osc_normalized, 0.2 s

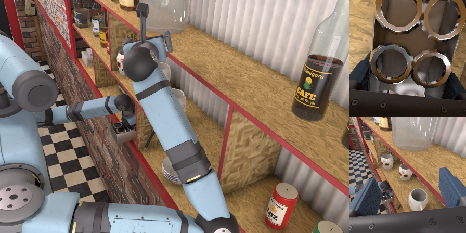R 446 -64 601, 51 86 -7, 84 -48 24, 94. L 573 331 30, 40 0 -92, 0 -100 0, 90. Camera 120 -773 878, 43 72 -55, 88 -48 6

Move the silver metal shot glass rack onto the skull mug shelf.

[0.000, 0.000, 0.000, 0.000, 0.000, 0.000, -1.00, -0.080, -0.002, 0.049, 0.000, 0.000, 0.000, -0.51]
